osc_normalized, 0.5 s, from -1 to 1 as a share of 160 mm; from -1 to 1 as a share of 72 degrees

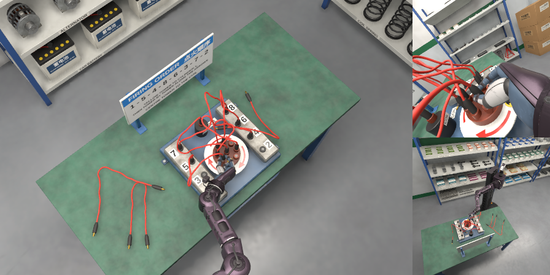R 83 -811 148, 47 -81 -34, -86 -50 0, 2, tips 11 29 104, 13 50 105, 6 38 52, -9 36 47, -18 35 43. Base. Camera -21 -253 1744, 11 -36 -93, -95 -32 1

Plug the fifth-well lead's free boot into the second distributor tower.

[0.000, 0.000, 0.000, 0.000, 0.000, 0.000, 1.00, 0.000, 0.000, 0.000, 0.000, 0.000, 0.000, 0.000, 0.000, 0.000, 0.000, 0.000, 0.000, 0.000, 0.000, 0.000, 0.000, 0.000, 0.000]
